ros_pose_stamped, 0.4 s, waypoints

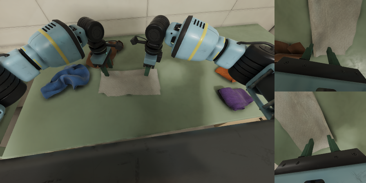R 572 -115 855, 5 9 -99, 94 -34 2, 46. L 605 81 846, -2 -9 -100, -94 33 -1, 46. Base. Head -8 58. Camera 188 -9 1279, 52 -7 -85, -14 -99 0
right_pose: {position: {x: 0.5722, y: -0.1153, z: 0.8546}, orientation: {x: -0.816, y: -0.576, z: -0.048, w: 0.020}}
right_gripper: {position: 0.0459}
left_pose: {position: {x: 0.6047, y: 0.0810, z: 0.8461}, orientation: {x: 0.576, y: -0.816, z: 0.029, w: 0.035}}
left_gripper: {position: 0.0460}
base: {forward: 0.0000, left: 0.0000, turn_left: 0.000}
head: {pan: -0.140, tilt: 1.014}

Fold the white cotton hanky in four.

right_pose: {position: {x: 0.5923, y: -0.1286, z: 0.8497}, orientation: {x: -0.729, y: -0.683, z: -0.032, w: 0.027}}
left_pose: {position: {x: 0.6075, y: 0.0958, z: 0.8439}, orientation: {x: 0.681, y: -0.731, z: 0.035, w: 0.035}}
base: {forward: 0.0000, left: 0.0003, turn_left: 0.000}
head: {pan: -0.139, tilt: 1.012}
